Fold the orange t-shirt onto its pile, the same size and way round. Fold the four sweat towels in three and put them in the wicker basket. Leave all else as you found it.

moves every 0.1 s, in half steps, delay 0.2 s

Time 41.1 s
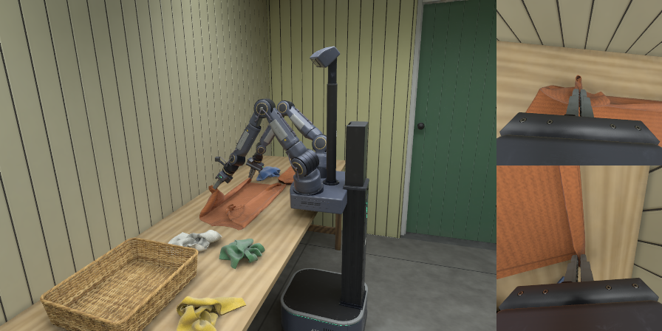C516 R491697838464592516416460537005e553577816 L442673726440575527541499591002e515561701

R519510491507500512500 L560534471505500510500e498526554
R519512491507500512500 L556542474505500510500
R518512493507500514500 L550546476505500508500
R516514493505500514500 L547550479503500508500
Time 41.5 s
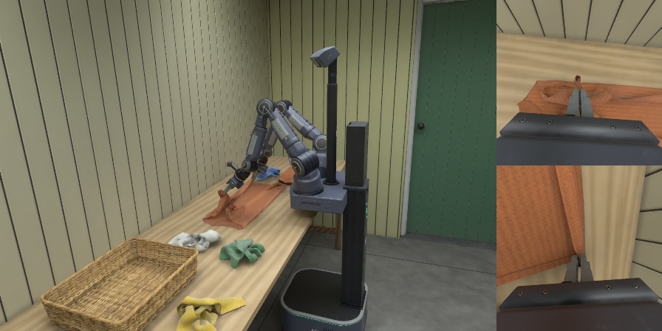C516 R495699836455587520420451536005e549576809 L456679720435570529541500591002e519563711

R516516493507500514500 L543554479503500508500
R514516495507500512500 L537552483503500508500
R510514495505500510500 L531546488505500508500
R508510497503500508500e479522490 L523538490504500506500
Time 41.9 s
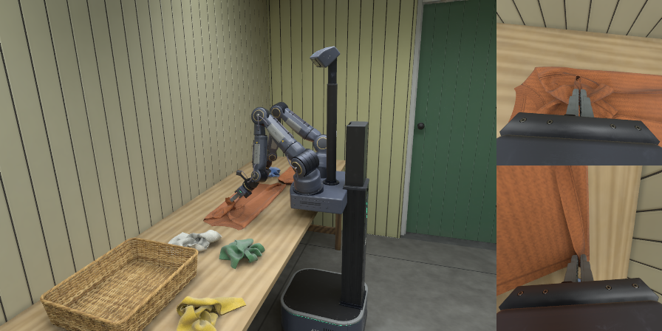C516 R498702834447582523425442533005e542579801 L465690715431566530541500591002e512575721

R508510497503500508500 L519532491502500506500
R506508498502500506500 L514526493
R504504498502500504500 L510518495
hold
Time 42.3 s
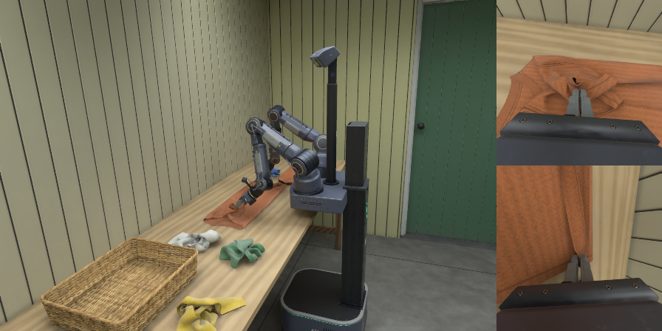C516 R500705834443578525429437532005e537583799 L469698713429562532541500591002e504589726

L504502500
hold
hold
hold
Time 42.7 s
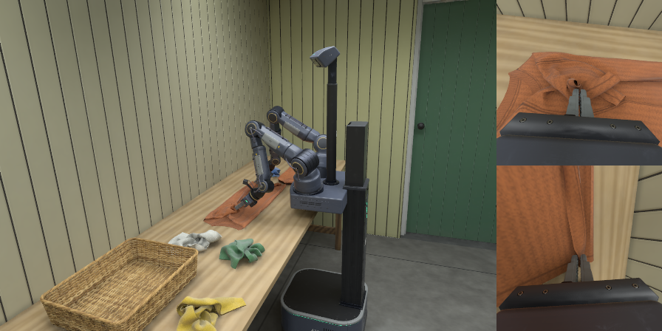C516 R500705834442577526429437531005e536584798 L470700713428562532540500591002e502593727

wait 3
R504490498500500500525 L504496498502500502538
R508484495 L508496495
R506486496 L508496495500500500500e504504506
L504498498
hold
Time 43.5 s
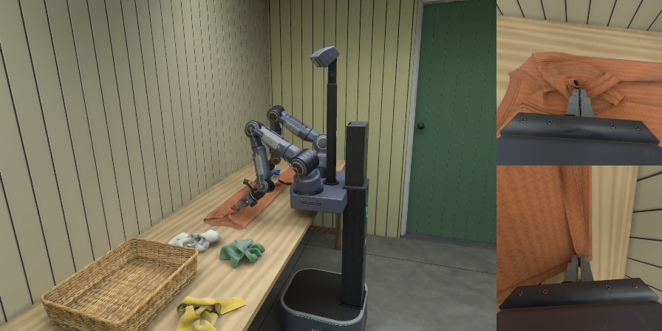C516 R500704834442577526429437531005e537583798 L470699713428561532541500591005e502593727

hold
R502498500
L502498498
R506494498500498500500 L506494498500500498500
R510490495500496498500 L510488495498500496500
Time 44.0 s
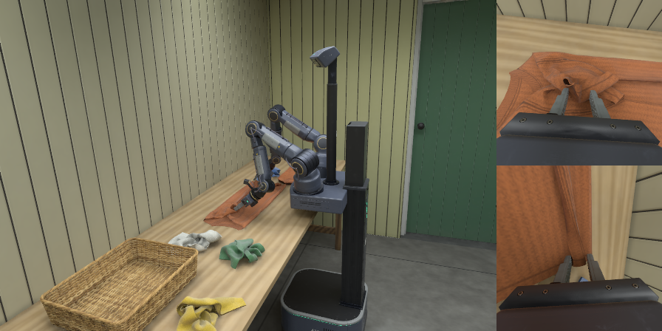C516 R501703833442577526429437531030e537582798 L471699713428562532541500591040e503593728

R514486495498496494500 L516480495498500494500
R518482493497496492500 L520474493495500490500
R517478491495494490500 L521470492495500488500
R517476491495492490500 L523468492495500486500
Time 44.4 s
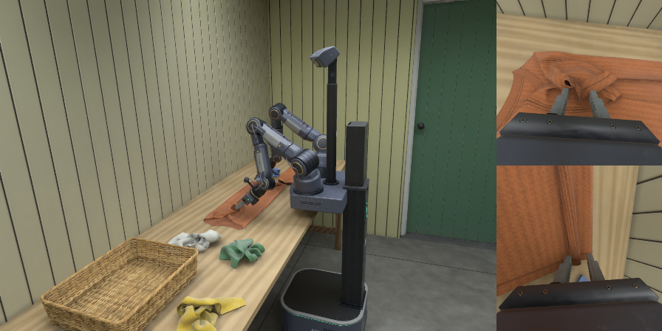C516 R502701833444579523427439530030e539580798 L473696712430565531540500591040e505589727

R514476493495492490500 L524468494495500486500
R510476493497490488500 L524466496493500486500
R506476494497482486500 L524468498491500481500
R506478494499474484503 L526470502490500477500
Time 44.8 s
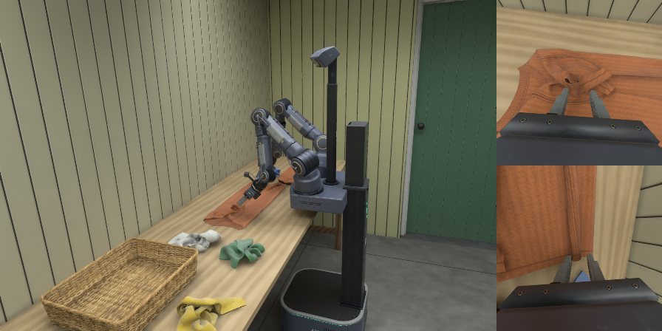C516 R505697831448584518421445528030e546573802 L477690711437572528540500591040e511576722

R504480496499474484500 L522472504490500477500
R502484498501478486500 L521478507491500481500
R500484502501480490500 L519482509493500482500
R500482500503478490500 L523478512493500480500
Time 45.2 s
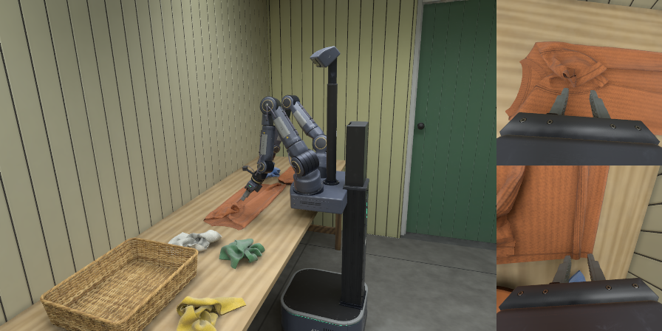C516 R506693830456589509412455515033e560569813 L482684712449583523541500591040e523560711

R500474500501472486500 L529472518490500477500
R496474496501468482500 L536468523488500475500
R496474498499468482500 L538468529486500473500
R492476497499468482500 L539468533488500471500
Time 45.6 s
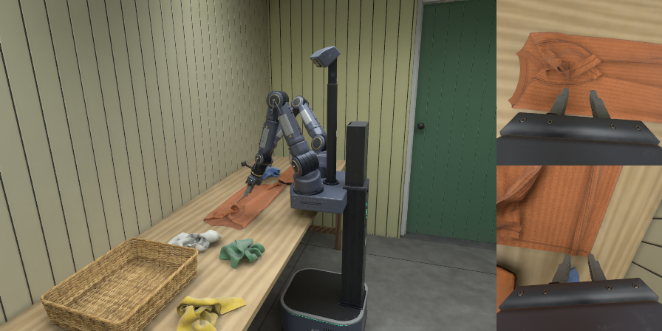C516 R506688831463593504407463498033e577574830 L487679715462591518541499591040e532552701

R490476501499468482503 L539466537488500471500
R490478501501468484500 L537468537488500475500
R492480503501474486500 L532474532490500479500
R492484501499480490500 L526480524493500482500
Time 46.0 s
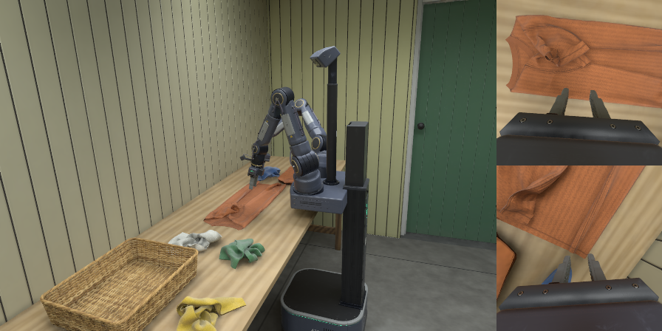C516 R504684832476597496406476477033e581579836 L495672723480598509541500591040e537548691

R492488501500488494500 L519486517495500488500
R498494500502492496500 L513492511497500492500
R500496498 L506496504
R500498498500500500500
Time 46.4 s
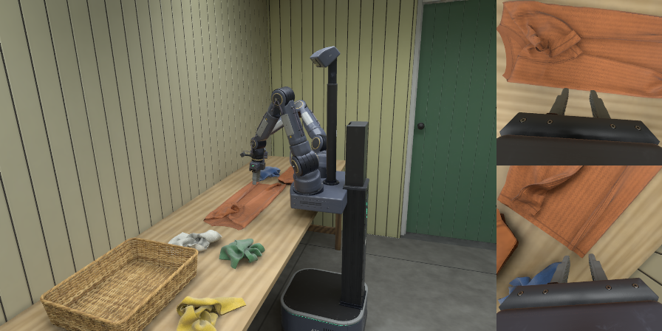C516 R502681832483598494408482465036e579582837 L499669728491599504540500591040e537548690

hold
hold
hold
hold
R502498498
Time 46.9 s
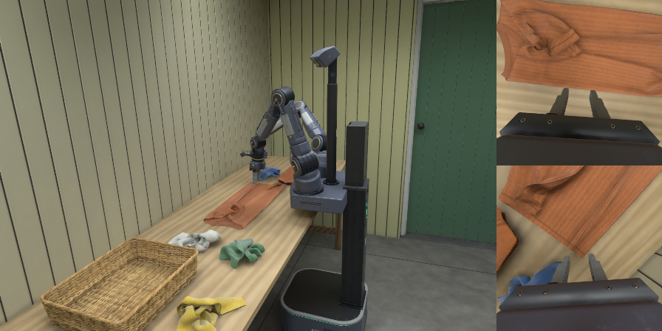C516 R502681832484598494408482464036e579582837 L500668728492600504540500591040e537548690

L500500496
hold
L500500496
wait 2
L502500496500500500484
L511508485
L518514475
